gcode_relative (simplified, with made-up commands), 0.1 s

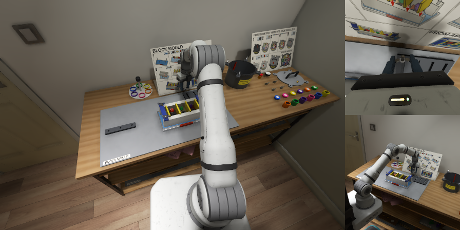R 734 -16 61, -1 0 -100, 42 -91 0, 40. Base. Camera 1 142 678, 63 -6 -78, -10 -99 0

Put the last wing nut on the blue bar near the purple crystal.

G91 G1 X-16.3 Y-6.8 Z13.8 A0.2 B-0.1 C0.3 S34.5
